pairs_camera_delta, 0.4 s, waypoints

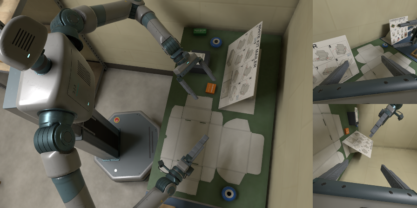R 211 177 1220, 66 -68 32, -1 -43 -90, 128. L 235 -80 1313, 64 74 21, -68 67 -29, 128. Camera 1483, -17 -35 -92

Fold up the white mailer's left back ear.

R: position x=+27 y=+14 z=+37 rotation rx=+18.1 ry=-19.0 rz=+27.3 | L: position x=+30 y=+33 z=+42 rotation rx=+4.1 ry=-0.8 rz=-8.4
